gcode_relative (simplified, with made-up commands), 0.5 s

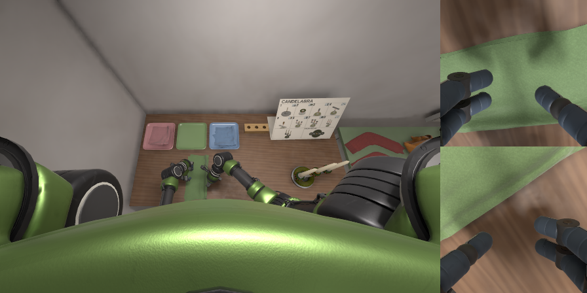R 261 49 79, 5 13 -99, 87 -49 -2, 38, tips 0 -28 146, 12 27 146, -12 27 147. L 293 185 68, -7 -9 -99, 94 -34 -4, 39, tips 0 28 145, 12 -27 146, -12 -27 146. Base. Head 0 69. Camera 87 0 1051, 36 0 -93, 0 -100 0

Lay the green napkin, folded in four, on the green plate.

T1 G91 G1 X17.2 Y34.5 Z-24.2 A-2.0 B-2.2 C10.4 S37.5
T2 G91 G1 X-5.6 Y11.0 Z-32.7 A-0.4 B0.1 C1.7 S38.6
